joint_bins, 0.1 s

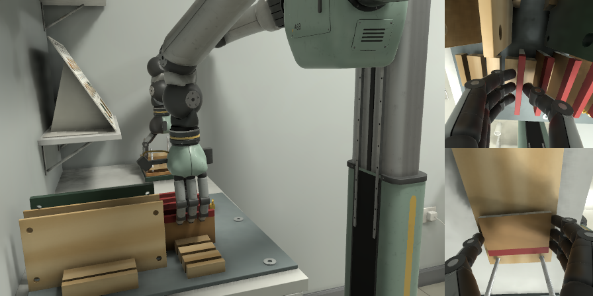R joints 69 70 -94 95 -65 -9 -68, 456 -450 926, 2 1 -100, -100 0 -2, 103, tips 0 -65 145, 23 56 146, 0 56 146, -23 56 146. L joints 93 29 -124 100 -57 -2 -110, 495 165 943, -1 0 -100, 2 -100 0, 9, tips 0 15 145, 23 -13 146, 0 -12 147, -23 -12 147. Torso joints 893. Base. Camera 640 908 1236, -28 -94 -21, -96 29 -3

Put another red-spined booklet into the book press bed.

130 130 130 131 124 129 129 211 128 127 128 128 129 128 128 128 128 128 129 128 128 128 128 128 128 128 128 3 128 127 128 128 129 128 128 129 128 128 129 128 128 128 128 128
